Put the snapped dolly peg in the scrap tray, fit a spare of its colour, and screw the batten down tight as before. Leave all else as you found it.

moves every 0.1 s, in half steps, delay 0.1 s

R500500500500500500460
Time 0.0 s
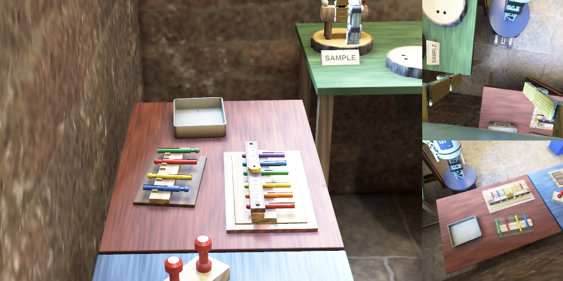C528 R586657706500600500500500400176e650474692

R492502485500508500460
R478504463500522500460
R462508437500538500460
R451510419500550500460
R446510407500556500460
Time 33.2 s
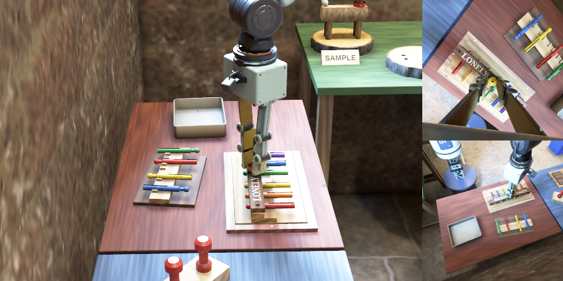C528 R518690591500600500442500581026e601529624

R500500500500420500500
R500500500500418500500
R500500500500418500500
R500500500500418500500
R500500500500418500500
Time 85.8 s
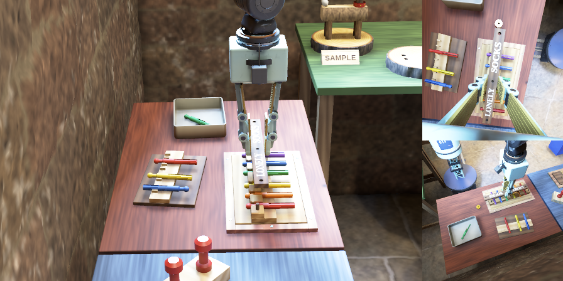C528 R520684596501600501600499500029e604524628

R494520481
hold
hold
hold
hold
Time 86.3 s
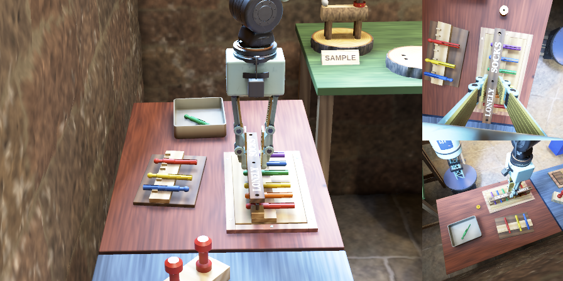C528 R518688591500600500600500500029e602527625

R500504500
R502508501
R502510501
R500508500
R498508499
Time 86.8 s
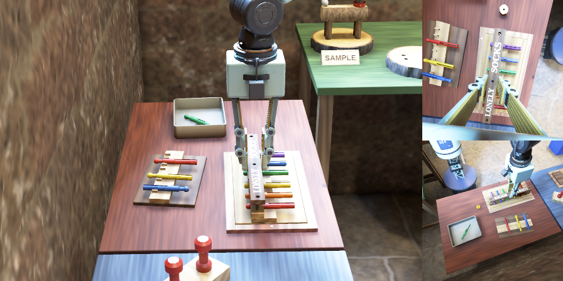C528 R518689591500600500600500500029e602528624

R500510500
R500510500
R500510500
R500510500
R500510500
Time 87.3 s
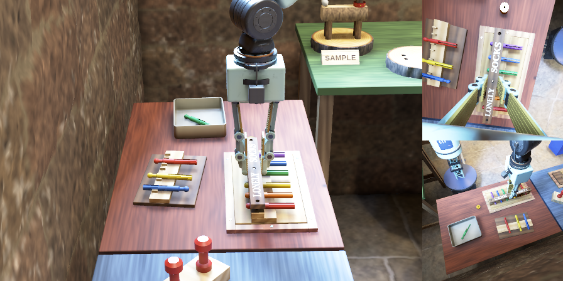C528 R518692591500600500600500500029e601530624

R500508500
R500508500
R500506500
hold
hold
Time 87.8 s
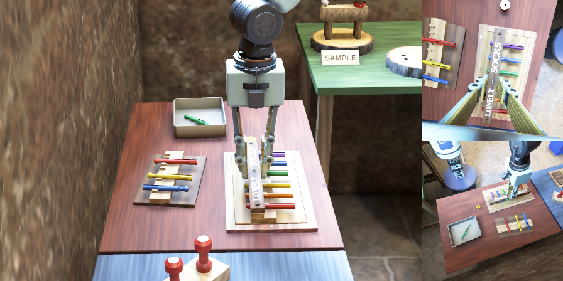C528 R518694591500600500600500500029e600531624

hold
R500500500500500500510
hold
hold
hold
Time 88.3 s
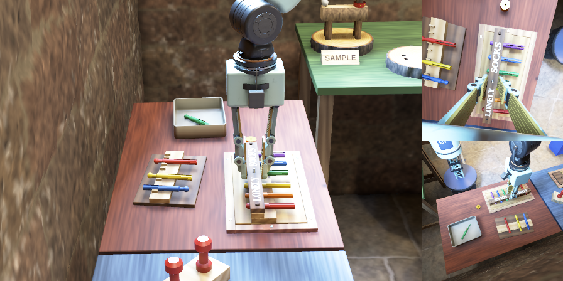C528 R518694591500600500600500500039e600531624

R500498500
R500482500
R501462504500498500500
R501452521500490500500
R501454542500480500500
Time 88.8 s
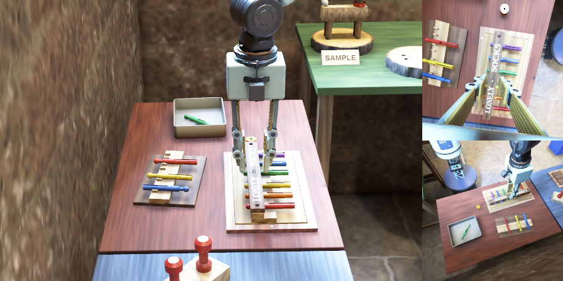C528 R518687593499600500600501503039e602526626

R500468570501468498500
R502482589501460498500
R500494601501458498500
R502500602501458498500
R502500602501456498500
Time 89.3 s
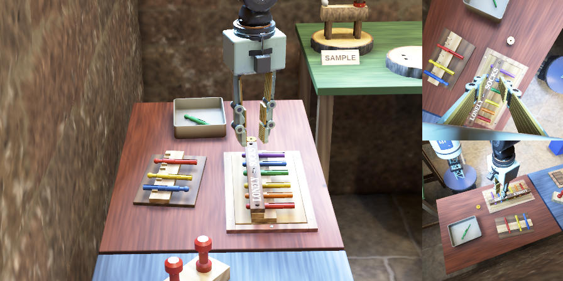C528 R518683613500600499594500534039e603520637

R502500602502458501500
R503504600502458501500
R504512598503458499500
R502532589503458499500
R502550572503462499500
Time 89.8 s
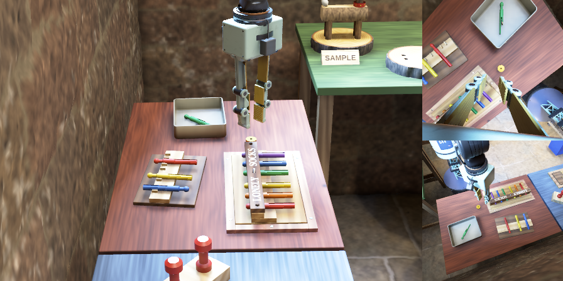C528 R519686642500600499571501571039e601517656

R501556542503476499500
R501548517
R501526504
hold
hold
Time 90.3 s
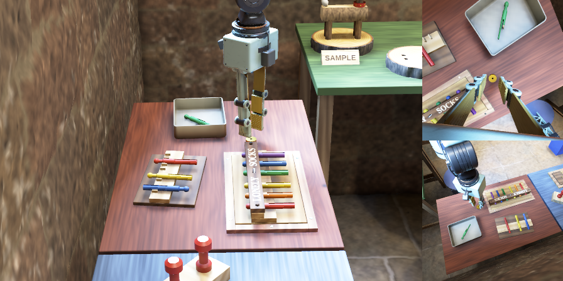C528 R519696648501600499563500578039e596523659

hold
R500516500
R501530498
R501538498
R502530501501500503500
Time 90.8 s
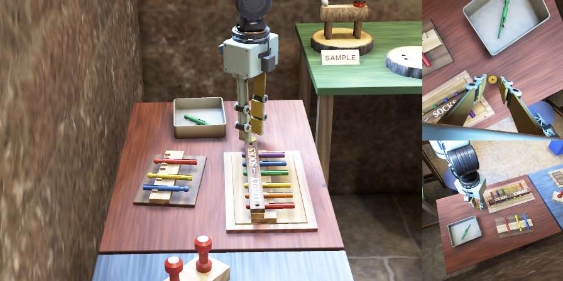C528 R519700648501600500563500578039e595525658

R499518502
R500508500
hold
hold
R500500500500500500482
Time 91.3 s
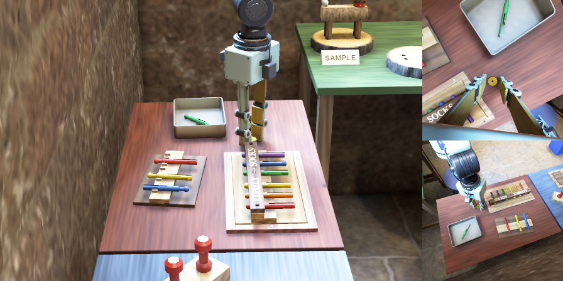C528 R520703648500600500563500578039e594527657

hold
hold
hold
hold
hold
hold
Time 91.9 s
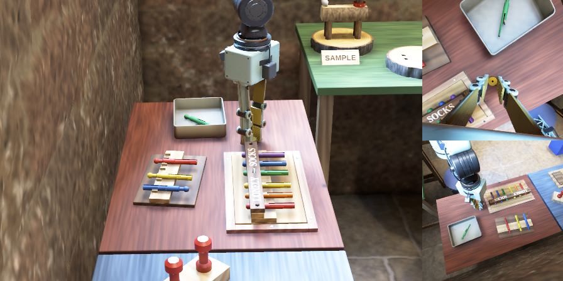C528 R520703648500600500563500578026e594527657

R500476500500498500500
R499452497500494500500
R501428485498482499500
R499422470501468498500
R499430445501462498500
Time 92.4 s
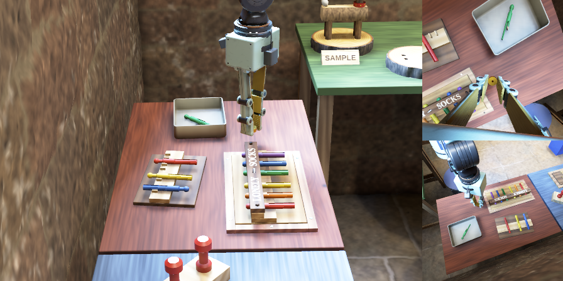C528 R519692646499600500555501583026e598521657

R496450421501460498500
R497476406501460498500
R497490400500460500500
R497500400498460499500
R496502402497460501500
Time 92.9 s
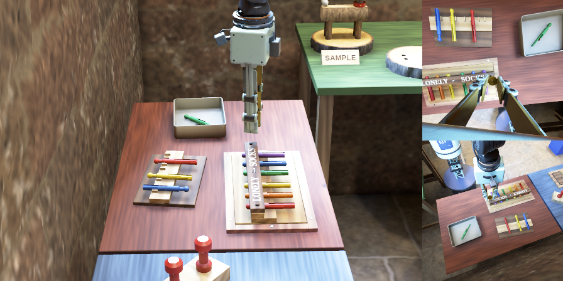C528 R519683623500600501521499598026e603517645

R499502401497458501500
R498500403497460501500
R498504409497464501500
R498510417498470499500
R499518439496482501500
